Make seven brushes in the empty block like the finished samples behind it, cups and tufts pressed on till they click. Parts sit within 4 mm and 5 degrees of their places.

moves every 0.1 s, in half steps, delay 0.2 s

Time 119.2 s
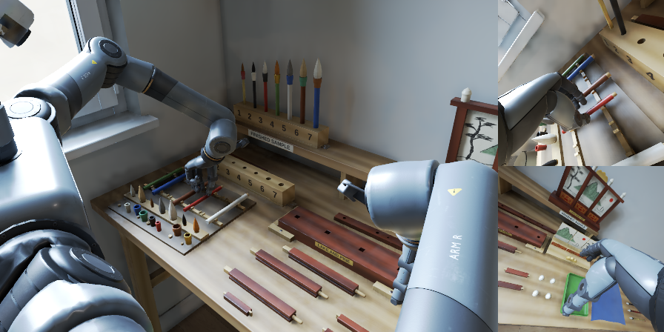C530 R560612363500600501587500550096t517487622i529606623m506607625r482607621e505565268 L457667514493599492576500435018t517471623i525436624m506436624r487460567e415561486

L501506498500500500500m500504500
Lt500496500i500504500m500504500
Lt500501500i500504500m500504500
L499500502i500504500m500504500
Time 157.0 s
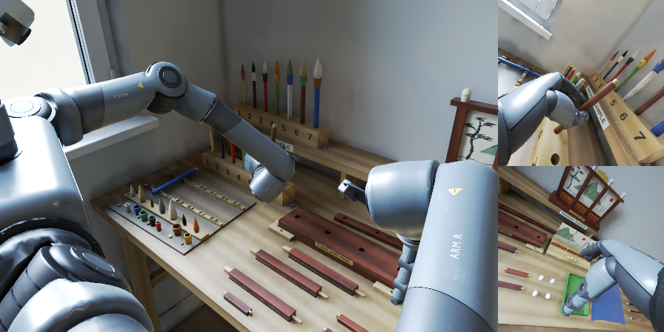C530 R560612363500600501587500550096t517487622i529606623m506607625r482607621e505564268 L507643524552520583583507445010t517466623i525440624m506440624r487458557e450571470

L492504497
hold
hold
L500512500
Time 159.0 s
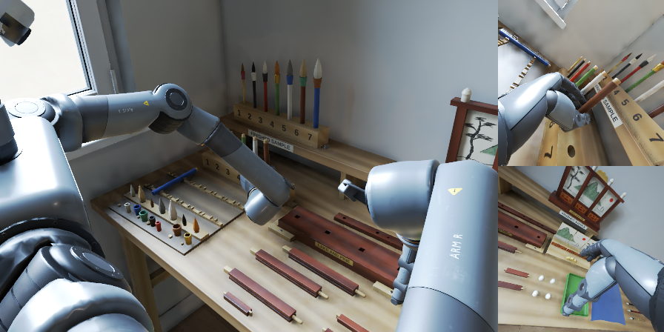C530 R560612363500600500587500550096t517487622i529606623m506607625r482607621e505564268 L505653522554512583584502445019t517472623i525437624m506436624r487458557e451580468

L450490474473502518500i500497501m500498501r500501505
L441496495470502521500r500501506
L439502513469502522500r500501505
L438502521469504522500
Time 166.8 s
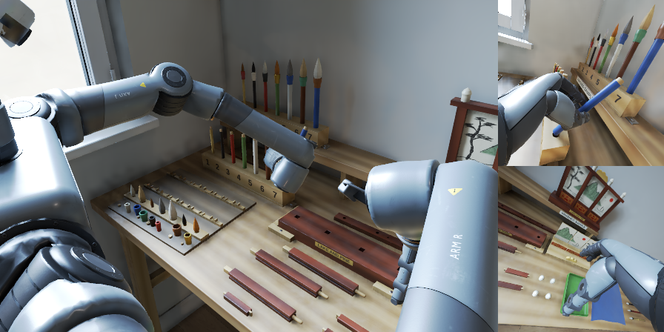C530 R560612363500600500587500550096t517487622i529606623m506607625r482607621e505564268 L524644518547550573573525436011t517468623i525441625m506441625r487458557e454571466

L486500493510500478500
L478498490514500471500
L473498490515498467500
L473500490515498467500
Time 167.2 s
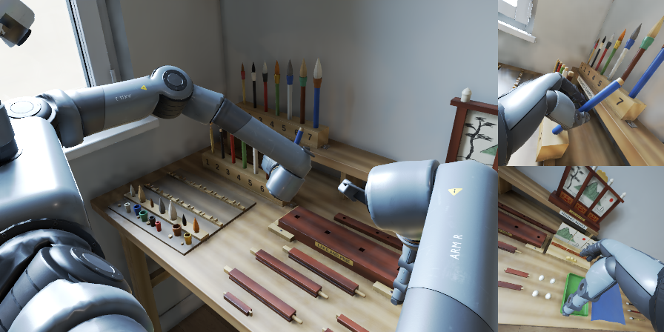C530 R560612363500600501587500550096t517487622i529606623m506607625r482607621e505564268 L521643517554536576576518437011t517468623i525441625m506441625r487458557e453572466

L475502491516498468500
L476504489515498469500e504510493
L479506491510498478500e508508491
L487506494507500486500e508506491
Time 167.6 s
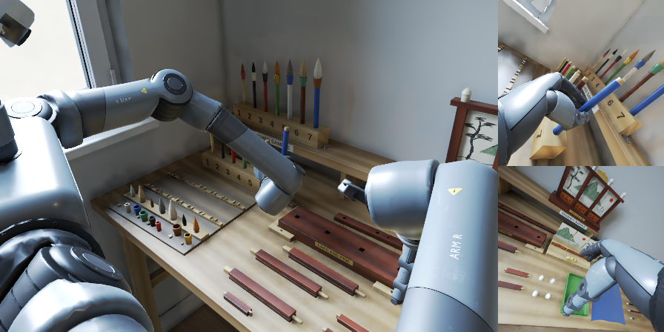C530 R560612363500600500587500550096t517487622i529606623m506607625r482607621e505564268 L516643514560513579579506439011t517468623i525441625m506441625r487458557e453574466

L492504497e507502493
Le501498498
hold
hold
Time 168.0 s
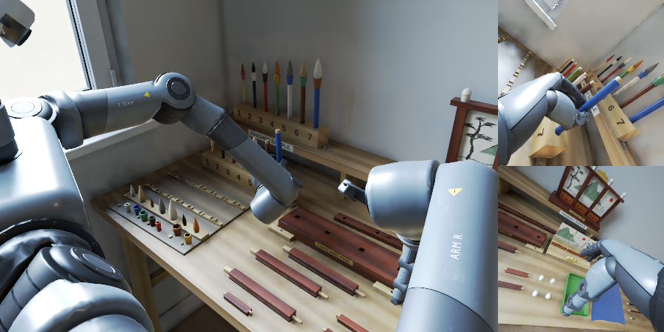C530 R560612363500600501587500550096t517487622i529606623m506607625r482607621e505564268 L514643513561507579579503438011t518468623i525441625m506441625r487458557e454575465

L500512500500498500500
L500526500t500488496r500499499
L500532500
L499532502
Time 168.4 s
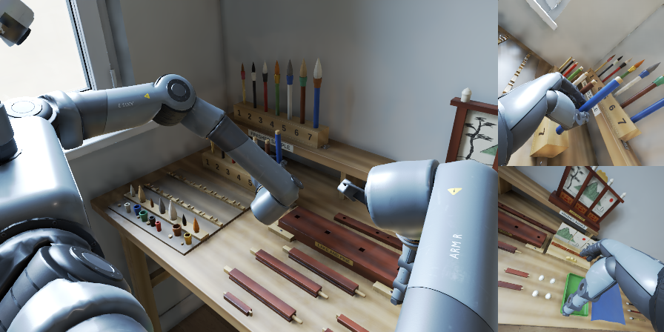C530 R560612363500600501587500550096t517487622i529606623m506607625r482607621e505564268 L514646513561507579579503439011t518468623i525441625m506441625r487458557e455577464

L497532501
L497530501t500490497i500505498m500503498
L499520502t500496499i500501500m500501500
L498510503t500499500i500499500m500499500
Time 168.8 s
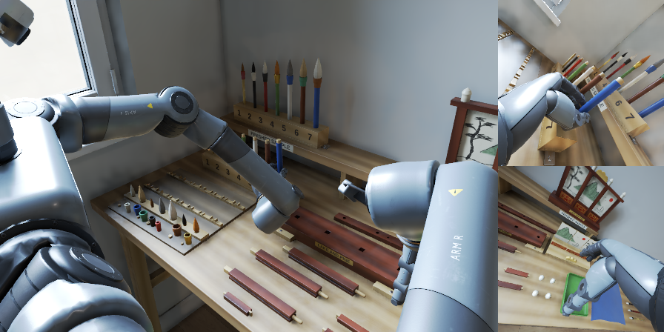C530 R560612363500600501587500550096t517487622i529606623m506607625r482607621e505564268 L514652513561507579579503439011t517470623i524442624m506442624r486457556e456583462

Lt500501500i500498500m500498500
Li500497500m500497500
Lt500501499i500496500m500497500
Lt500501499i500496500m500496500
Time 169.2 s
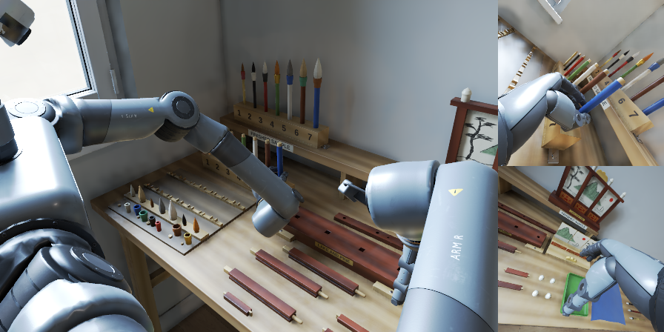C530 R560612363500600501587500550096t517487622i529606623m506607625r482607621e505564268 L514654513561507579579503439016t517473624i525440624m506440624r486457556e456584462

Lt500501499
hold
L499498497
L489494483494500506500
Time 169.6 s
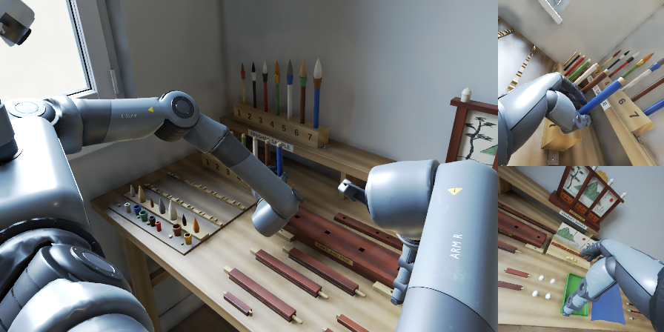C530 R560612363500600501587500550096t517487622i529606623m506607625r482607621e505564268 L514654513561507579579503439022t517475623i525436624m506437624r486457556e455584462

L477490470486500510500t500503500i501494500m500494500r500501503
L460486459477500516500t500502501r500501505
L448486452472500520500t500501501r500501505
L440490456471500522500i500499500r500501505
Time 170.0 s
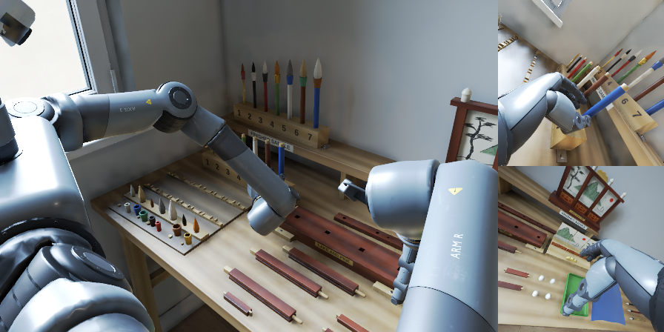C530 R560612363500600501587500550096t517487622i529606623m506607625r482607621e505564268 L509652508559519578579503439028t517476623i525432624m506432624r487458559e453576466

L438496464470500521500r500501505
L437498468470498521500r500501505
L437498468470498521500
L437500468470498521500
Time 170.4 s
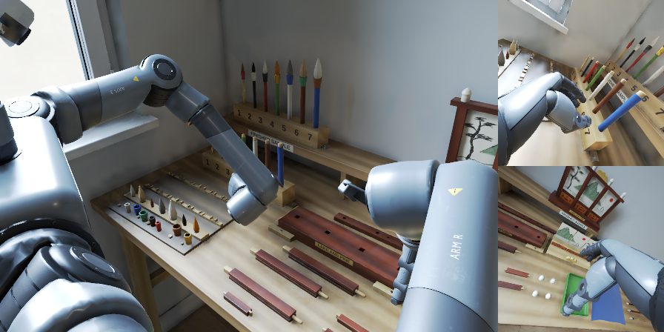C530 R560612363500600501587500550096t517487622i529606623m506607625r482607621e505564268 L495652499554545571579502439029t517476624i526431624m506431624r487459565e445564474

L437500468471498522500
L439500469471500522500
L438500471470500521500
L438500471470498521500
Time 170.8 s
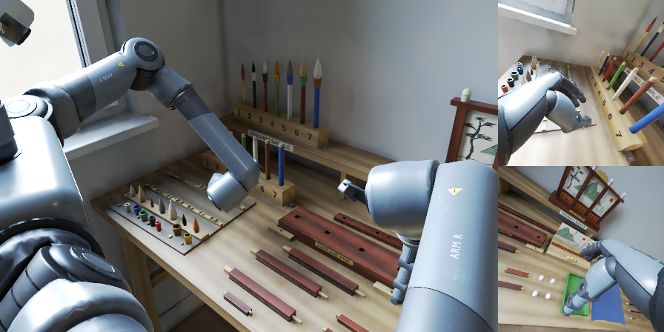C530 R560612363500600501587500550096t517487622i529606623m506607625r482607621e505564268 L481653492544567559580501440029t517476624i526431624m506431624r487460567e435557479

L438500471470498521500
L438500471470498521500
L439502472470498521500t499499500
L439502472471500522500
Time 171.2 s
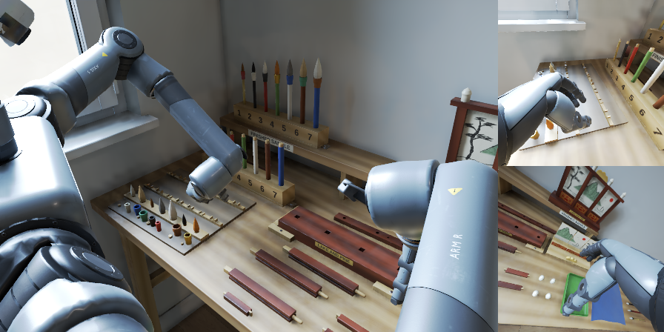C530 R560612363500600501587500550096t517487622i529606623m506607625r482607621e505564268 L467653485531585542581500441029t517476624i526431624m506431624r487460567e423553483

L439502472470500524500e455486506
L439502472470498521500e453488505
L438502474470498521500e452492504
L438502474471500522500
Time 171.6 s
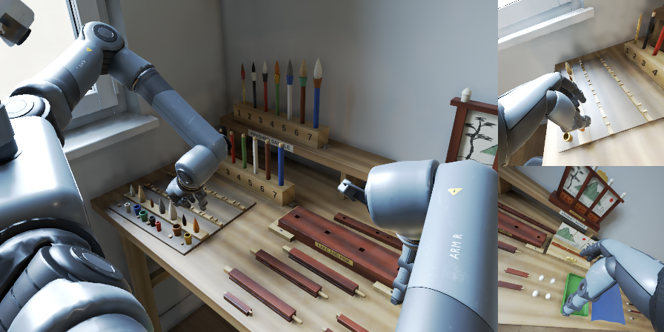C530 R560612363500600501587500550096t517487622i529606623m506607625r482607621e505564268 L453654478516596522582500442028t516475624i526431624m506431624r487460567e412550485

L443506474472500520500
L457518481478498515500
L476526489487498508500
L491520496
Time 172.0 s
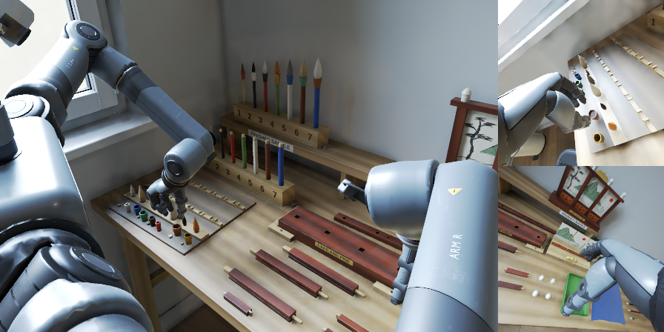C530 R560612363500600501587500550096t517487622i529606623m506607625r482607621e505564268 L440656472502600503582500443028t516475624i526431624m506431624r487460567e404550485

hold
hold
hold
hold
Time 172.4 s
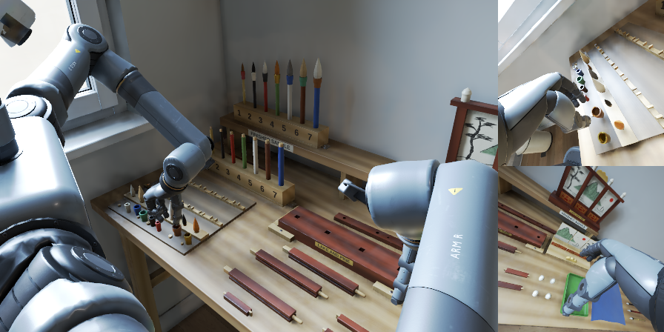C530 R560612363500600500587500550096t517487622i529606623m506607625r482607621e505564268 L439659471500600500582500443028t516475624i526431624m506431624r487460567e405551486

hold
L509510508
L515520517
L515528517
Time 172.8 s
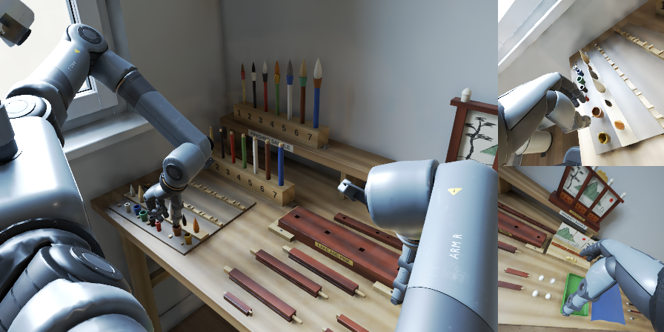C530 R560612363500600501587500550096t517487622i529606623m506607625r482607621e505564268 L440659472500600500582500443028t516475624i526431624m506431624r487460567e405552486

L510530511
L504528505
L502522501t500497500i500502500m500502500
L500514500t500495500i500504500m500504500
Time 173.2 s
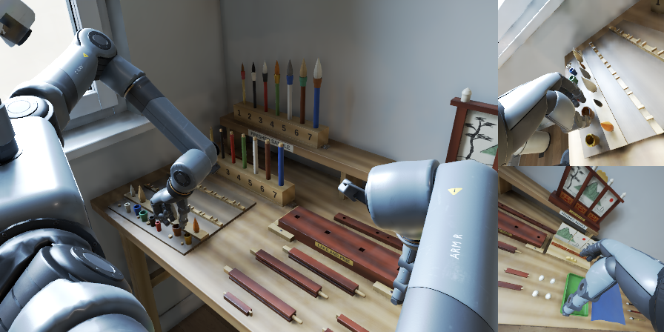C530 R560612363500600500587500550096t517487622i529606623m506607625r482607621e505564268 L442666475500600500582500443028t516475624i526431624m506431624r487460567e410555486

L500506500t500495500i500504500m500504500
L500502500t500495500i500504500m500504500
Lt500498500i500504500m500505500
Li500501500m500501500
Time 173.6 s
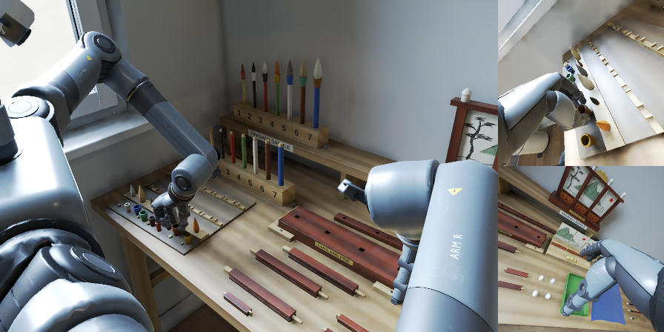C530 R560612363500600501587500550096t517487622i529606623m506607625r482607621e505564268 L442668475500600500582500443020t516471624i525435625m506434624r487460567e411556486

Lt501492498i500502499m500502499r500500499
Lt502486496i500504499m500504498r500500497
Lt502483495i499507498m500506497
L500496500t502485495m500507497r500500497
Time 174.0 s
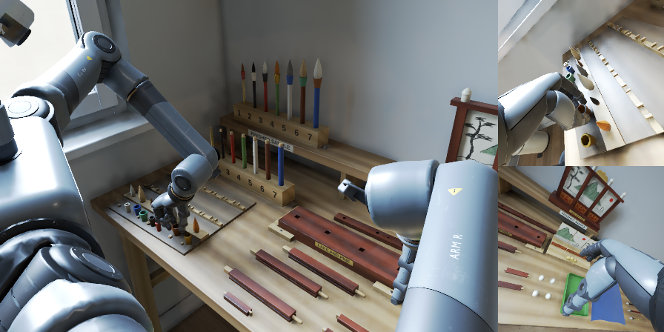C530 R560612363500600501587500550096t517487622i529606623m506607625r482607621e505564268 L442668475500600500582500443018t517469624i525435625m506435624r487460566e411556486

L502474501500502500500t501485495i499509497m500508497r500500497
L508452503499504502500r500500497
L527444510498516506500r500500497
L547446519499528509500
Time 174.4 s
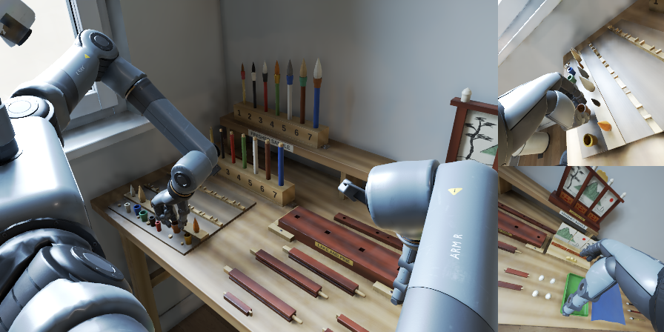C530 R560612363500600500587500550096t517487622i529606623m506607625r482607621e505564268 L443662475500600500582500442016t516468623i525436624m506435624r487459562e408554486

L559454527501536510500i499508498r500499497e531478489
L563460527500536512500
L563462527500536512500
L562462526501536510500t503485496r500499498
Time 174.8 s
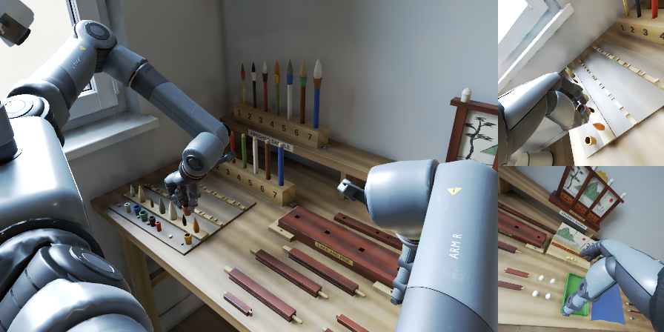C530 R560612363500600500587500550096t517487622i529606623m506607625r482607621e505564268 L454652480492600500566505425016t516468623i525436624m506435624r487459558e413549484

L562462526501538510500
L562464526500538512500
L562464526500536512500
L562462526499536509500
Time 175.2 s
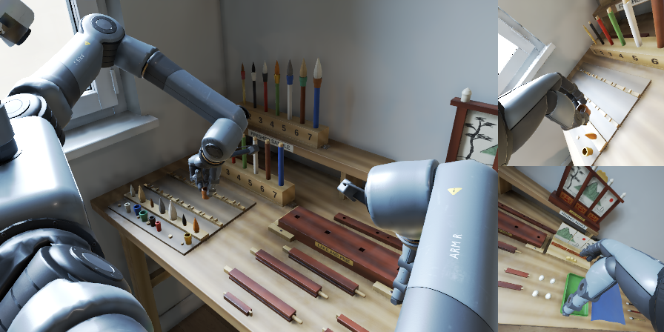C530 R560612363500600500587500550096t517487622i529606623m506607625r482607621e505564268 L468644486483599502542509410016t517469623i525436625m506436624r486458556e419546482

L562462526499536509500
L562462526501536510500e523482487
L563462525501538510500e524482485
L563462525501536510500
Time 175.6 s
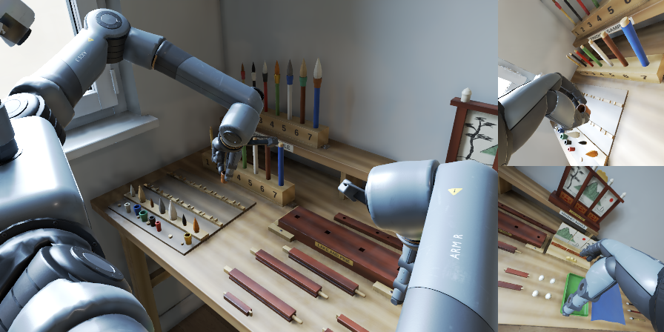C530 R560612363500600500587500550096t517487622i529606623m506607625r482607621e505564268 L481636492476597506516510402016t517469623i525436625m506436624r486458556e423543479

L562462526499536509500
L560462525499536509500
L560462525501538510500
L560462525501538510500
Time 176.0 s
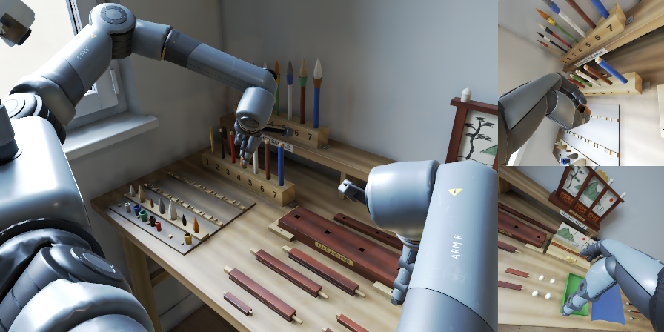C530 R560612363500600500587500550096t517487622i529606623m506607625r482607621e505564268 L494628498471595512488509401016t517469623i525436625m506436624r486458556e427540477

L560462525500536512500
L562464526500536512500
L562466526499536509500
L561468528500534507500
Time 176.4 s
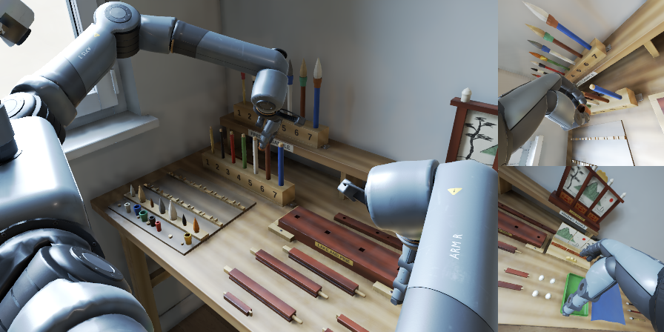C530 R560612363500600501587500550096t517487622i529606623m506607625r482607621e505564268 L508620504466592520461505408016t517469623i525436625m506436624r486458556e432540475

L551486528501524506500
L539506528501512503500
L521512519
hold
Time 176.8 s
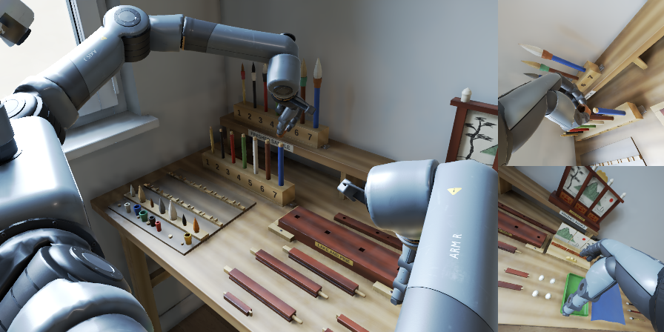C530 R560612363500600501587500550096t517487622i529606623m506607625r482607621e505564268 L519617510465590525445502416016t517469623i525436625m506436624r486458556e437543473

hold
hold
hold
hold
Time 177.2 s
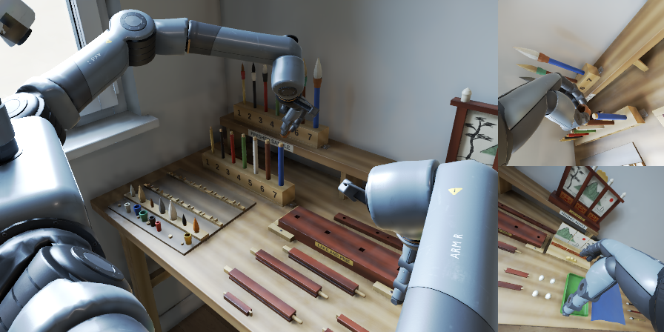C530 R560612363500600500587500550096t517487622i529606623m506607625r482607621e505564268 L520617511465590525445502416016t517469623i525436625m506436624r486458556e438544473

Lt501485496r500499500
hold
hold
L496508499
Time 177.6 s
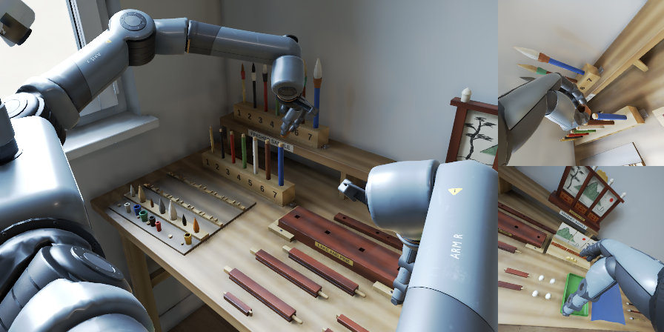C530 R560612363500600500587500550096t517487622i529606623m506607625r482607621e505564268 L520617511466590525445502416016t516469624i525436625m506436624r486457556e438544473

L496518499498500499500
L493522500
L493518500498500499500
L496514499
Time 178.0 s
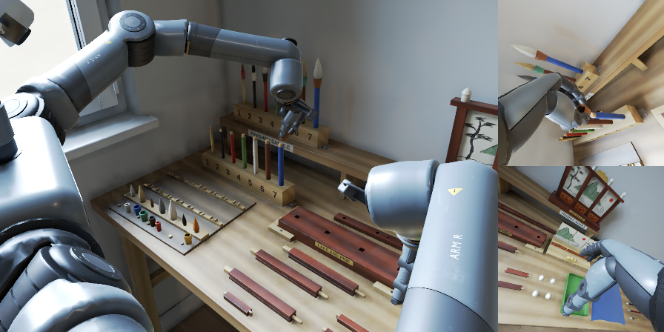C530 R560612363500600501587500550096t517487622i529606623m506607625r482607621e505564268 L519621511466591524445502416016t516469624i525436624m506436624r486457556e437545474

L497508501
L496504502
L491502506498500499500
L487500508490500486500
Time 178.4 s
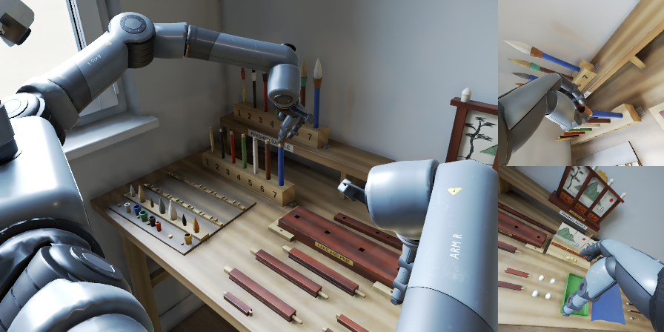C530 R560612363500600501587500550096t517487622i529606623m506607625r482607621e505564268 L518623511466591524445502416016t516469624i525436624m506436624r486457556e437545474

L487496508483500475500
L487496508480500468500
L488496507479500467500
L490498508479500467500
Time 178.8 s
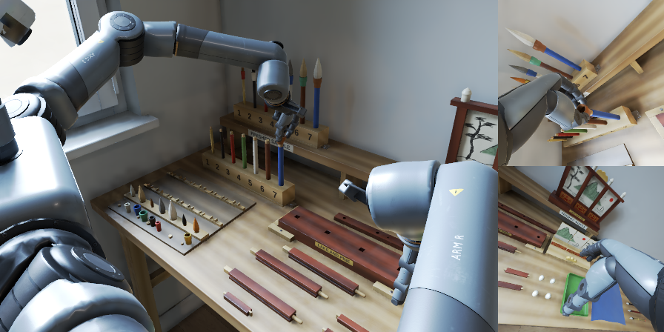C530 R560612363500600501587500550096t517487622i529606623m506607625r482607621e505564268 L516623512481597514445502416016t516469624i525436624m506436624r486457556e427545479

L491500506480500468500e446504517
L495500504487500480500
hold
hold
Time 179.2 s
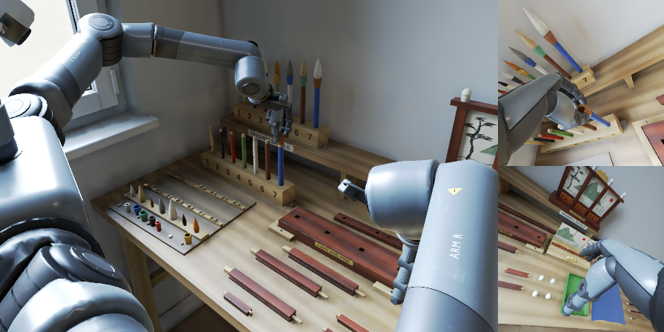C530 R560612363500600501587500550096t517487622i529606623m506607625r482607621e505564268 L515623513502600501446502416016t516469624i525436624m506436624r486457556e416546483

hold
hold
hold
L497502501t502490497i500505498m500505498
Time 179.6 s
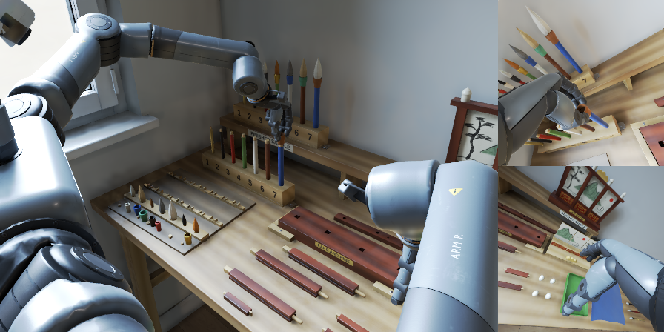C530 R560612363500600501587500550096t517487622i529606623m506607625r482607621e505564268 L515623513502600501446502416016t516469624i525436624m506436624r486457556e416546483

L498504499t500498500i500501500m500501500
L500504500t500501500i500499500m500499500
Lt500501500i500499500m500498500
L500502500t500501500i500498500m500498500
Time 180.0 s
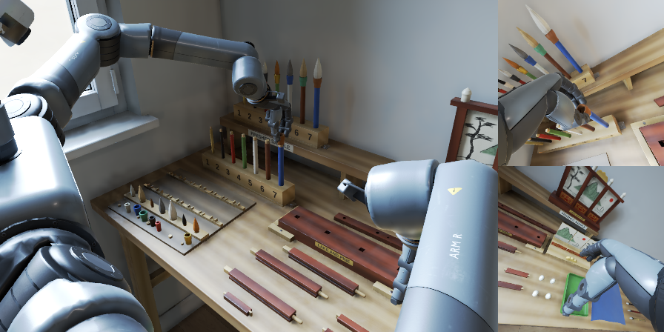C530 R560612363500600501587500550096t517487622i529606623m506607625r482607621e505564268 L515624513502600501446502416019t516470624i525435625m506435625r486457556e416546483

Lt500502500i500497500m500498500
Lt500504500i500496500m500496500
Lt500505500m500497500r500501502
Li500499500m500499500r500501505
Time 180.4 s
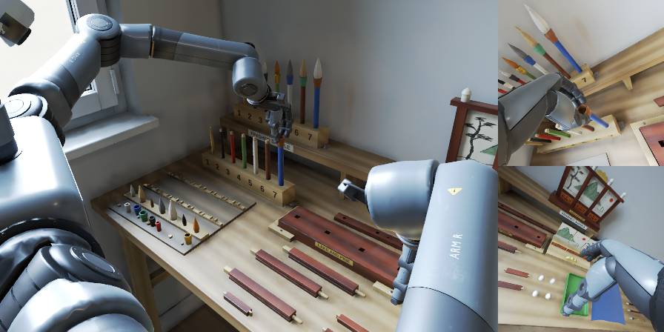C530 R560612363500600501587500550096t517487622i529606623m506607625r482607621e505564268 L515624513502600501446502416024t516473624i525432625m506432624r486457556e416546483

Lt501501500m500501500r500501505
Lr500501505
L500498500r500501505
L501488503r500501504
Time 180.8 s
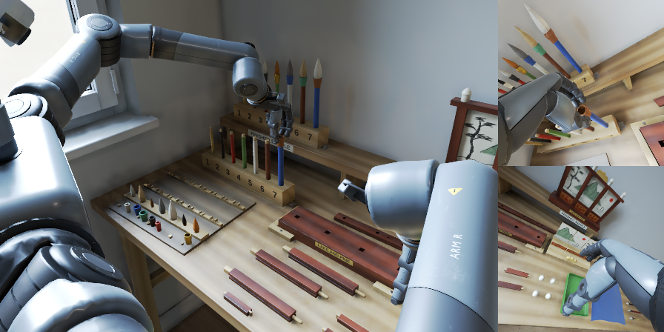C530 R560612363500600501587500550096t517487622i529606623m506607625r482607621e505564268 L515624513502600501446502416028t516476624i526431625m506431624r487458562e416546483

L501478503t500496499i500503500m500502500r500501503
L501478503t500494499i499508500m500508500
L501486503t500494500i499510500m500510500
Li500505500m500505500
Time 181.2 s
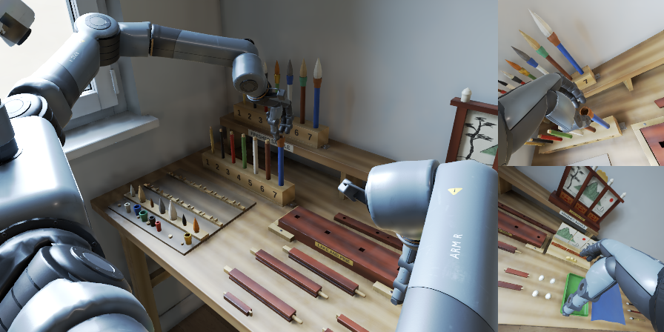C530 R560612363500600501587500550096t517487622i529606623m506607625r482607621e505564268 L515621513502600501446502416022t517473623i525434625m506434625r487460566e416545483

Lt500497500i500504500m500504500
Lt500495500
Lt500497499i500502499m500502499
L500506500t501492498i500504499m500504499r500500498
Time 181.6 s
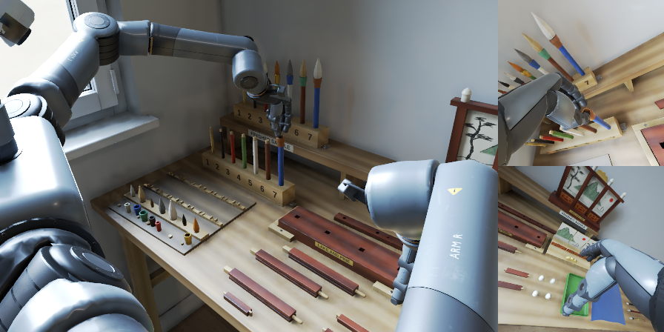C530 R560612363500600500587500550096t517487622i529606623m506607625r482607621e505564268 L515620514502600501446502416010t517468624i525441625m506441625r487460566e416545482

L499514502t500499500i500501500m500501500r500500501
L498522503t500495498i500503499m500502499r500500499
L498526503t499502501i500498501m500498501r500500501
L498528503
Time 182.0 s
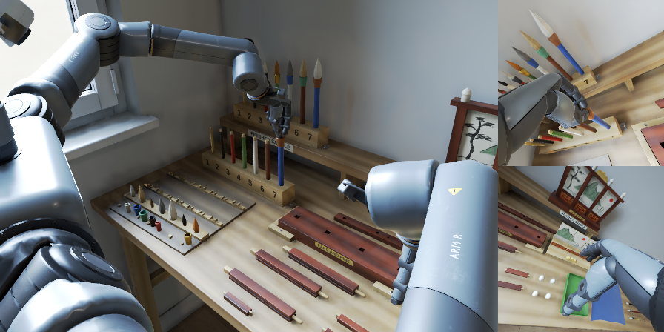C530 R560612363500600501587500550096t517487622i529606623m506607625r482607621e505564268 L515622514502600501446502416003t517463623i524444624m506443624r487460566e416546483

L498534503t500504501i500498500m500498501
L497536505t500497500i500501500m500501500r500500499
Lt501493498i500503499m500503499r500500497
Lt501492498i500504499m500504499
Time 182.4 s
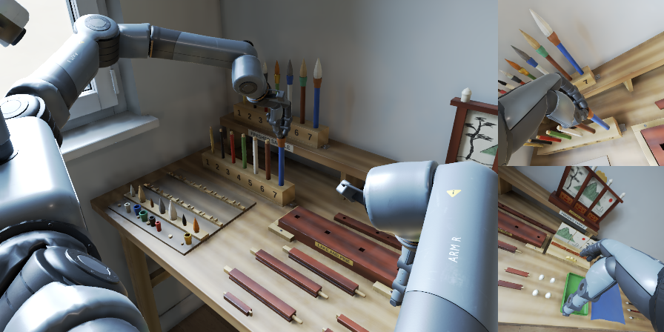C530 R560611362500600501587499550096t517487622i529606623m506607625r482607621e505564268 L515623514504600501446503416001t517461622i524444624m506444623r487460566e417547483

L497534508t501494498r500500497
L497532508t501496499m500503500r500500498
L498518506t500501500i500497500m500499500r500500499
L498500506t500509501i501490501m500492501r500500503
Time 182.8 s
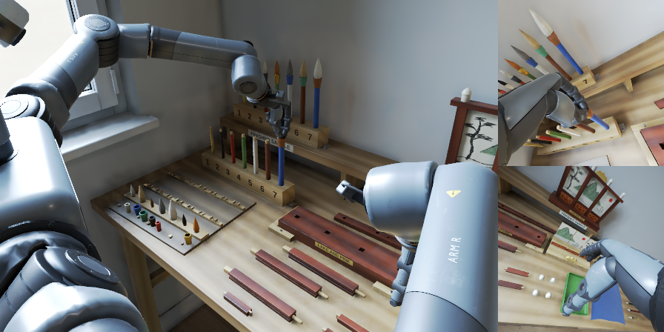C530 R560611362500600501587499550096t517487622i529606623m506607625r482607621e505564268 L515623513504600501446503416000t517460622i524447623m506444623r487460562e416547483

L493478503t499515501i501485501m500487501r500500504
L481462497t499515502r500500504
L447478487500498500500
L413510479500496500500t500502500
